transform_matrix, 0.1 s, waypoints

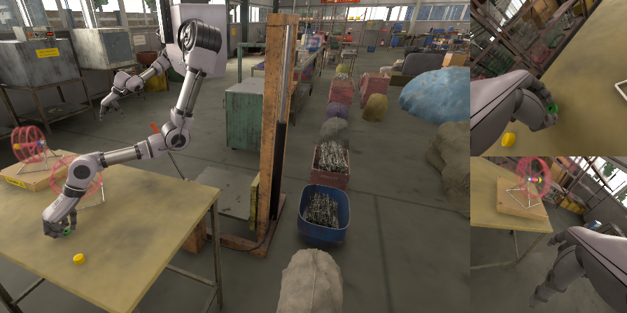R 378 -440 146, 0 0 -100, 100 0 0, 71, tips 15 -12 123, 26 104 124, 5 44 74, -11 40 67, -27 38 60. L 584 286 26, 0 0 -100, -95 -30 0, 20, tips 15 -29 124, 22 -64 125, 5 -64 125, -12 -41 59, -27 -39 53. Base. Camera 343 1063 625, -39 -78 -49, -89 45 -1
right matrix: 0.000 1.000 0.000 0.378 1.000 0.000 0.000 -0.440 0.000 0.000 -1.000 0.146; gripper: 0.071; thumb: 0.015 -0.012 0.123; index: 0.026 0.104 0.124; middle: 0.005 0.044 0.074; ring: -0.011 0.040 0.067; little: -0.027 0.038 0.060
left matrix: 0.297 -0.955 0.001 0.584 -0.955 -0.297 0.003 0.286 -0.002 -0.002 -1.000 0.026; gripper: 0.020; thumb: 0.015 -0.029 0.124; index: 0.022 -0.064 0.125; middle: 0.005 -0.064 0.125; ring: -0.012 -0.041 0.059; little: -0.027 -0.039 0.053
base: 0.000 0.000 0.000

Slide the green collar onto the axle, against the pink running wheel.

right gripper: 0.072; index: 0.026 0.105 0.124
left matrix: 0.297 -0.955 0.001 0.582 -0.955 -0.297 0.003 0.284 -0.003 -0.002 -1.000 0.052; gripper: 0.006; thumb: 0.016 -0.033 0.123; index: 0.022 -0.061 0.124; middle: 0.005 -0.063 0.124; ring: -0.011 -0.041 0.059
